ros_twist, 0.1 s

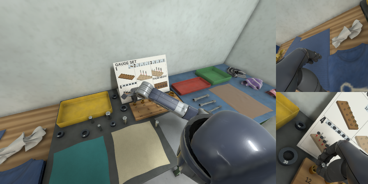R 539 -317 69, 9 -4 -100, 97 -24 10, 1, tips 14 40 124, 24 55 125, 6 58 125, -10 43 56, -22 42 51. L 371 442 222, 0 0 -100, -98 -21 0, 96, tips 15 12 123, 21 -106 124, 4 -106 125, -13 -107 122, -28 -104 102. Base. Head -34 41. Camera 102 -46 601, 62 -42 -66, -56 -83 0

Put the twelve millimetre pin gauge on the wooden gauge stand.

right_twist: {linear: {x: 0.000, y: 0.000, z: 0.000}, angular: {x: 0.00, y: 0.00, z: 0.00}}
right_gripper: {position: 0.000}
right_thumb: {thumb_x: -0.008, thumb_y: -0.071, thumb_z: 0.020}
right_index: {index_x: 0.010, index_y: 0.041, index_z: 0.010}
right_middle: {middle_x: 0.001, middle_y: 0.040, middle_z: 0.020}
right_ring: {ring_x: 0.000, ring_y: 0.000, ring_z: 0.000}
right_little: {little_x: 0.000, little_y: 0.000, little_z: 0.000}
left_twist: {linear: {x: 0.000, y: 0.000, z: 0.000}, angular: {x: 0.00, y: 0.00, z: 0.00}}
left_gripper: {position: 0.096}
left_thumb: {thumb_x: 0.000, thumb_y: 0.000, thumb_z: 0.000}
left_index: {index_x: 0.000, index_y: 0.000, index_z: 0.000}
left_middle: {middle_x: 0.000, middle_y: 0.000, middle_z: 0.000}
left_ring: {ring_x: 0.000, ring_y: 0.000, ring_z: 0.000}
left_little: {little_x: 0.000, little_y: 0.000, little_z: 0.000}
cmd_vel: {linear: {x: 0.000, y: 0.000}, angular: {z: 0.00}}
head: {pan: 0.00, tilt: 0.00}
